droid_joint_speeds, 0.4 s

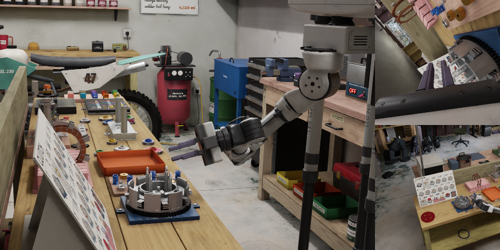R joints 61 45 -96 136 -21 -89 -7, 753 45 126, 94 -22 -25, -14 40 -91, 16. Torso joints 674. Base. Camera 1329 1306 511, -43 -88 -22, -90 43 2

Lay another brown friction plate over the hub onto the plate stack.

[0.22, -0.18, 0.33, -0.10, 0.31, 0.31, 0.31, 0.85, -0.001, 0.000, 0.000, 0.000]
